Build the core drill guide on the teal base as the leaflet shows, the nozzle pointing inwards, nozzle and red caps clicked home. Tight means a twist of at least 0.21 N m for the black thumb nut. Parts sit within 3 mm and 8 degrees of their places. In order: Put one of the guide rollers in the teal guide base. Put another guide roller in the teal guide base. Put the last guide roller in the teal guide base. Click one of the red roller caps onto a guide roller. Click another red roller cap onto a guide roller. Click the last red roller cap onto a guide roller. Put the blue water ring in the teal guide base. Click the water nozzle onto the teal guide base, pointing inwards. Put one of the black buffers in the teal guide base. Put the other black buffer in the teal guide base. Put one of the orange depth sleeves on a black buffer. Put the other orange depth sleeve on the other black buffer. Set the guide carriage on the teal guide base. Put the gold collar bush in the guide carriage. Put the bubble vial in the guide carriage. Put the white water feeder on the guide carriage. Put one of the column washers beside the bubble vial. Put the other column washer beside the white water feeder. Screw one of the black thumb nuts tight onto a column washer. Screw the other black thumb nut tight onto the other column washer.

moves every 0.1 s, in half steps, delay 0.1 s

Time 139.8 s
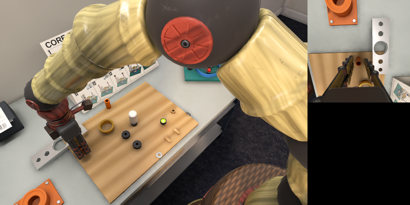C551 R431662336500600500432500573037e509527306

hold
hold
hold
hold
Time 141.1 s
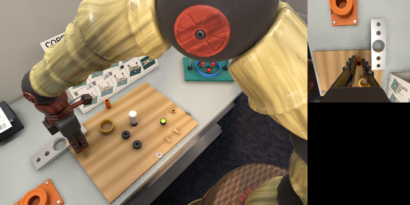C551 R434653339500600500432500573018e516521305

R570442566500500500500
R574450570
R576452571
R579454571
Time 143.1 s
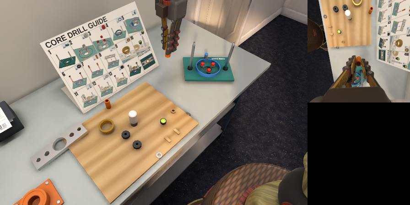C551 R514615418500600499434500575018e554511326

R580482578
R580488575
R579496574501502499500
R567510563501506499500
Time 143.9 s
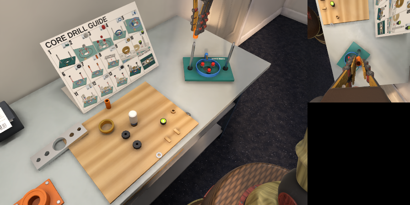C551 R538619442500600499437501578018e560520342

hold
hold
R500498497
hold
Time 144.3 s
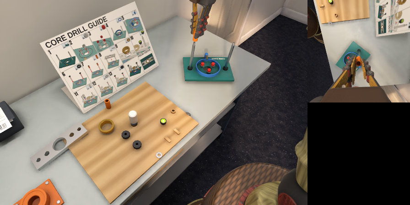C551 R537621441500600500437500578018e559520342

hold
R498496496
R497496494
hold
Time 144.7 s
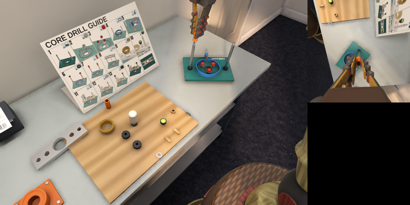C551 R537621441500600500437500578018e559520342

Re496496507
hold
hold
R500506497
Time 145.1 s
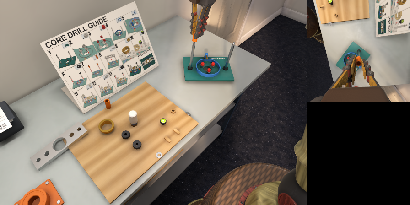C551 R537621441500600500437500578018e559519342

R500516497501500499500
R500524497
R500524497
R500526497
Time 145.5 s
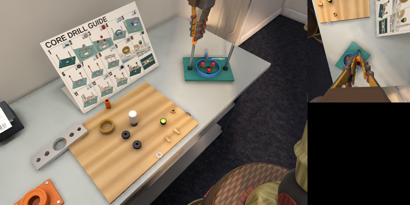C551 R537625441501600500437500578018e559520344

R500532497
R500546497
R500560497
R500568497
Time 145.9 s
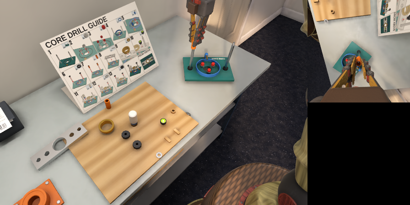C551 R537636441501600500437501578018e558523347

R499568499
R500566497
R500564497
R500552497
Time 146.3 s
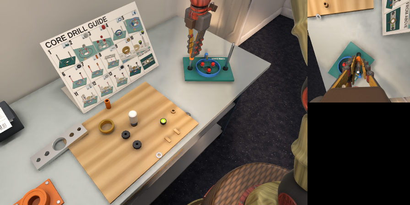C551 R537649441501600500437501578018e557528351

R499538499
R499524499
R499516499501500501511
R500508497
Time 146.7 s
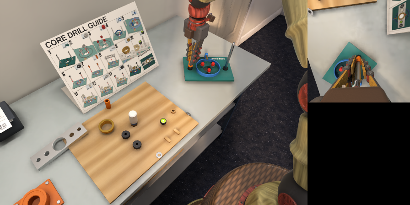C551 R537657441501600500437500578018e557531354

hold
hold
hold
hold
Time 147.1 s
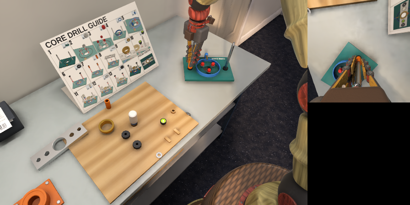C551 R537658441501600500437500578025e557531354

hold
hold
hold
hold
R500472497
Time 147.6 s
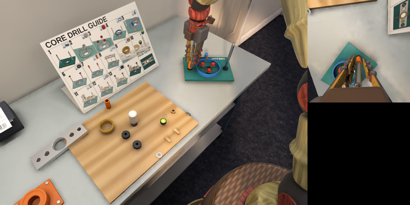C551 R537658441500600500437500578029e557531354

R500446497
R500414497
R500398497
R499382499
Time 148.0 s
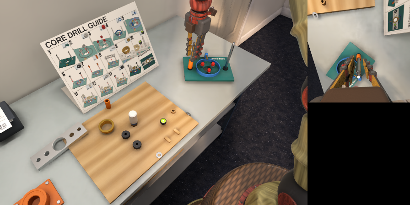C551 R537640441500600501437499578029e558525348

R497382494499500499507
R483390486499498499500
R461408474
R434438460500498500500
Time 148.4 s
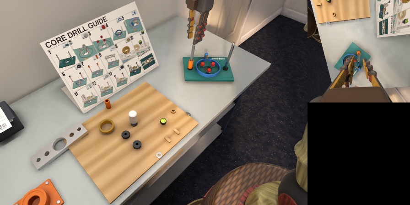C551 R533622439501600501437500578032e558519341

R412468445
R402490438500498500500
R400500436
R402508438499498501500
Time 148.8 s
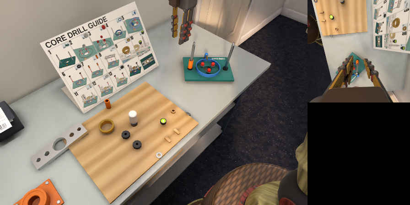C551 R511619426501600501436500577036e551515333

R402514438
R402516438499498501500
R402518438
R403522439499498501500
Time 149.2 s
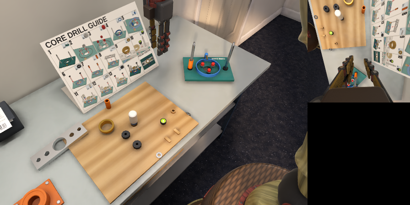C551 R494622415501600501435500576036e544515329

R403524439
R405528441500498503500
R406530442500498503500
R408534443
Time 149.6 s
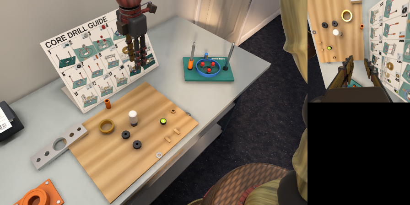C551 R471629401501600501434500575036e535517326

R408538443
R411544443
R415550447
R429558458499496501500
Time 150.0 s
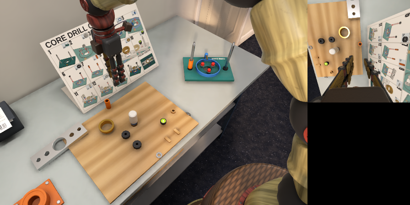C551 R454638391501600501434500575036e524522325

R450564469499494501500
R474556484
R494540495
R506520500
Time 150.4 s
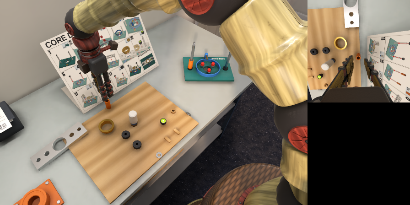C551 R447650387501600500432501573036e518528327

R506506500
hold
Re492498509
hold
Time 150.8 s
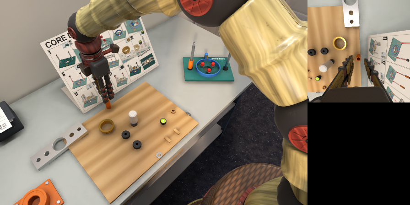C551 R447651387501600500432500573036e517528327

hold
hold
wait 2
R504496501
R506496503
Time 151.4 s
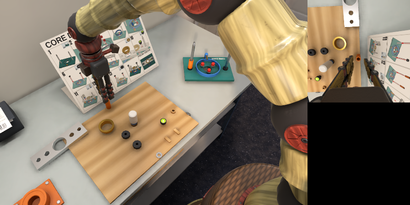C551 R447651387500600500432500573036e517527327

hold
hold
hold
R504512498
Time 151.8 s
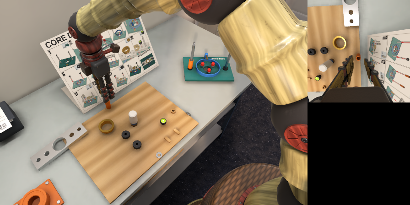C551 R448651387500600500432500573036e518527327

R506528497501498501500
R506538497
R503534500
R503530500
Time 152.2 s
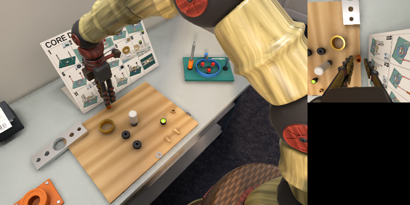C551 R448658387500600501431500573036e516530329

R503524500
R503512500
hold
hold
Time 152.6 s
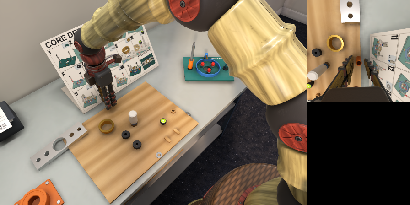C551 R448661387500600501432500573036e515531330

R504496498499500501473
hold
hold
hold
hold
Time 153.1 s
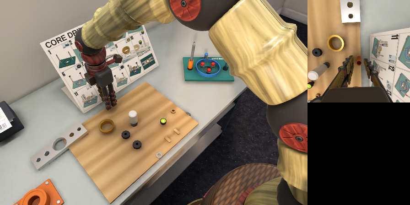C551 R448661387500600500432500573027e515531330

hold
hold
hold
hold
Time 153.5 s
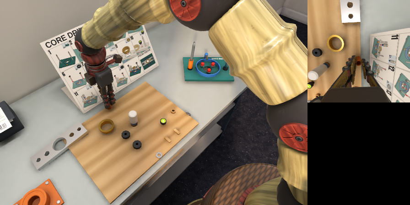C551 R448661387500600500432500573019e515531330

hold
R504476501
R510452504500502500500
R534432513
R564428522
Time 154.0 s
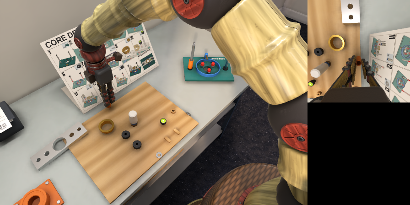C551 R449656387500600500432499573019e519527328

R584432530500498500500
R593438535
R596448538
R597452540500498497500
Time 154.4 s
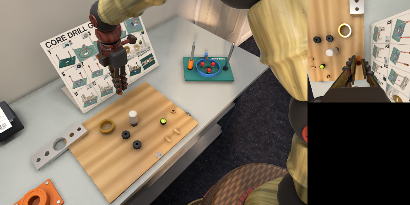C551 R466643394499600501432499573019e531519326

R600454539
R602456538
R603458539
R604460538
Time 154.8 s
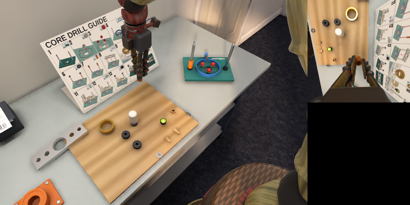C551 R486634402499600501431499572019e542514325

R603460539
R603462539
R602464541500502500500
R603466542
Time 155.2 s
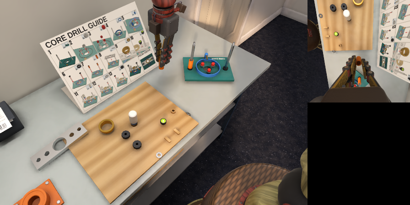C551 R510625412499600500431499573019e552511325

R605466541500502497500
R603466539500502497500
R603468539
R603472539501502499500
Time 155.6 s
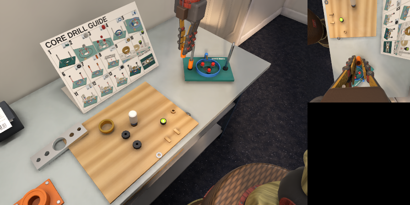C551 R528620420499600500432499573019e560510326

R606474539
R605474541
R603476539
R603480539500502497500
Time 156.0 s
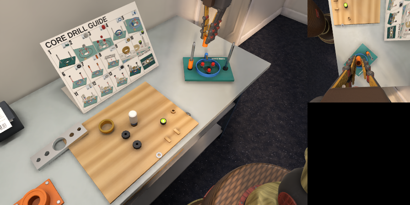C551 R553614430499600500433499574019e567511330

R604486538501504499500
R603492539501504499500
R592508534501508499500
R572524526500510497500
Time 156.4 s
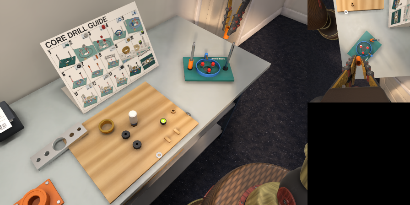C551 R571613438499600500434499576019e574514336

R540536513
R513534504501502499500
R498520496
hold
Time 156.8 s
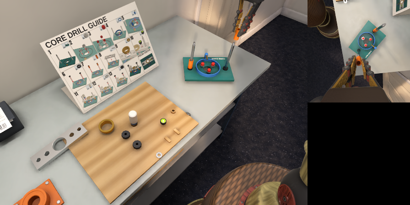C551 R579620441499600500438500578019e576517340

hold
hold
hold
hold
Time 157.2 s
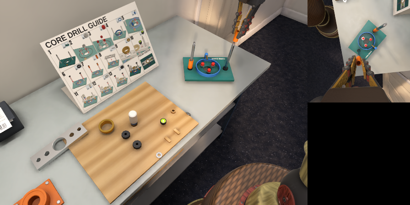C551 R579621440499600500438499578019e576517340

R497496497
R496496496
hold
hold
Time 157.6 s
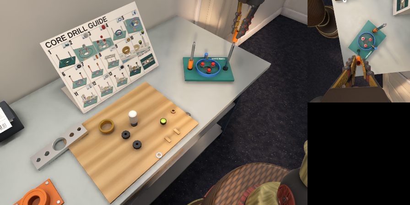C551 R578621440499600500438499578019e575517340

hold
R498508496501500499500
R498518496503500497500
R498524496
R500522497
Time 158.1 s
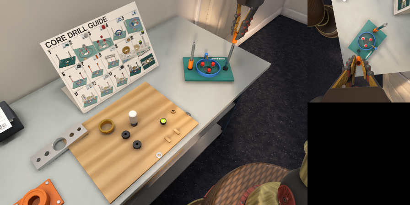C551 R578624440501600501437500578019e575517340

R500526497
R500530497
R500544497
R500558497
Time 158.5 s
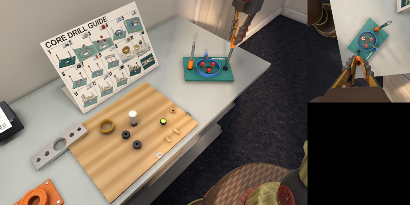C551 R578630440501600501438499578019e575519342

R500570497
R499570499
R500568497
R500566497
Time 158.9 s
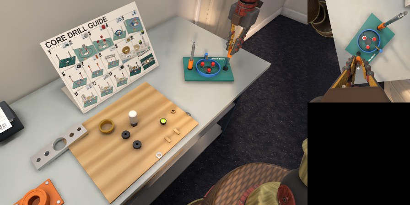C551 R578645440501600501438500578019e575524348

R500554497
R500542497
R499526499
R499516499501500499511
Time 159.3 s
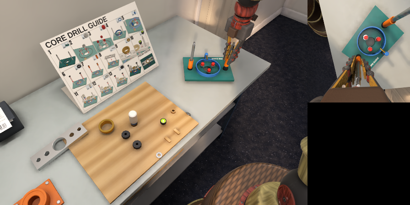C551 R578656440501600501438499578019e575528351

R499506499
hold
hold
hold
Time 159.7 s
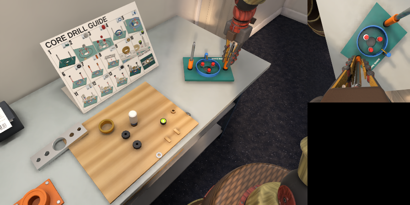C551 R578658440501600502438500578026e575528352

hold
hold
hold
hold
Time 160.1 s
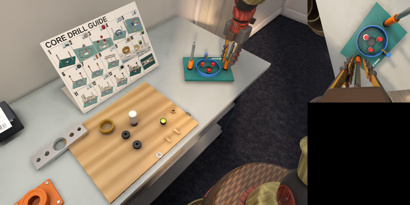C551 R578658440501600502438499578030e575528352

R501474496
R500450494
R498418496501500501500
R497404494
